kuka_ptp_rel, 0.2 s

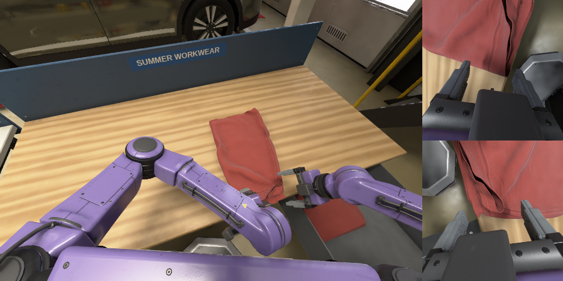R joints 44 101 109 141 -84 -45 -60, 346 -252 890, 25 42 -87, 88 27 39, 93. L joints 71 -6 79 114 -89 -132 98, 286 -114 891, 49 -1 -87, -81 -37 -46, 75. Torso joints 765. Base. Head 3 54. Camera 123 3 1471, 58 3 -81, 5 -100 0

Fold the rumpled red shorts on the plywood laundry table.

R: PTP_REL {A1 -2.78, A2 -1.81, A3 -1.36, A4 -1.42, A5 -6.05, A6 4.11, A7 0.84}
L: PTP_REL {A1 -2.54, A2 0.06, A3 -1.97, A4 -2.13, A5 -4.73, A6 2.49, A7 -2.17}
